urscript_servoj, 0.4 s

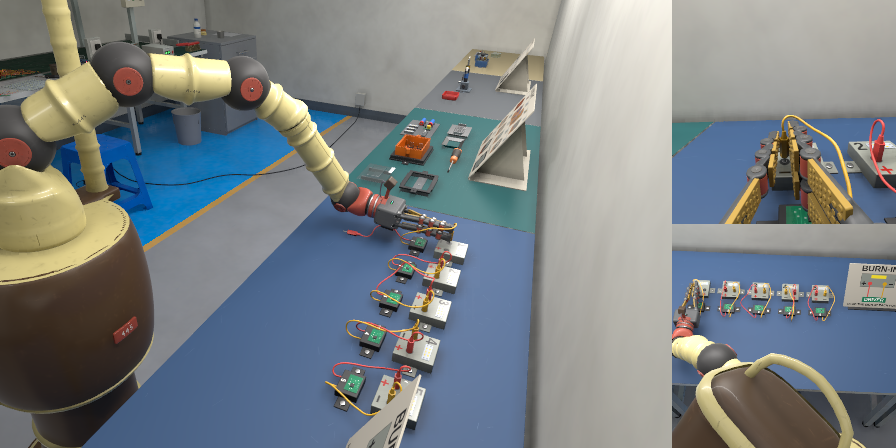R joints -51 62 25 58 -121 64 -30, 741 548 59, 99 1 -10, 1 -100 2, 11. Torso joints 203. Base. Camera 846 -488 639, -31 81 -50, 92 39 5
servoj([-0.8974, 1.0867, 0.4318, 1.0182, -2.1067, 1.1191, -0.5261])
rq_move(233)
set_torso([0.203])
set_base([0.000, 0.000, 0.0000])

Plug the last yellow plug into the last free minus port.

servoj([-0.8974, 1.0994, 0.4305, 1.0132, -2.0942, 1.0991, -0.5281])
rq_move(254)
set_base([0.000, 0.000, 0.0001])
